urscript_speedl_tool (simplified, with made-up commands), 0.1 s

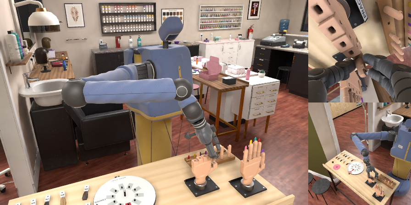R 266 592 875, 46 87 14, 12 -22 97, 16, tips 0 -17 177, 15 15 179, -15 29 178. Base. Camera 767, -1 36 93, 100 2 0

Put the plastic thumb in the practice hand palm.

speedl(in_tool([0.007, -0.002, 0.007, 0.03, -0.04, 0.10]), a=5)
rq_move(252)
set_thumb([0.000, 0.000, 0.000])
set_index([0.000, 0.000, 0.000])
set_middle([0.000, 0.000, 0.000])
set_base([0.000, 0.000, 0.00])
